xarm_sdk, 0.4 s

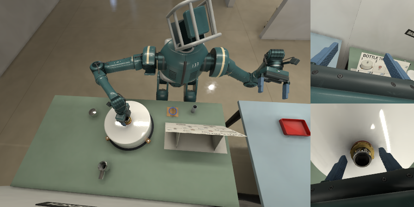R 379 -352 891, 1 0 -100, -99 14 -1, 77. L 324 402 1159, 95 -19 -24, -16 -97 16, 110. Base. Camera 723 -113 1736, -48 -6 -87, -6 100 -3
right.set_servo_cartesian([379.1, -352.0, 890.9, -179.5, 0.1, -97.9])
right.set_gripper_position(596)
left.set_servo_cartesian([323.7, 402.0, 1159.3, 145.7, -73.3, 24.1])
left.set_gripper_position(850)
base.move(0.0, 0.0, 0.0)

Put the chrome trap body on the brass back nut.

right.set_servo_cartesian([401.3, -377.7, 935.8, -179.4, 0.1, -88.9])
right.set_gripper_position(635)
left.set_servo_cartesian([323.6, 402.1, 1159.3, 145.7, -73.3, 24.1])
base.move(-0.2, 0.0, 0.0)
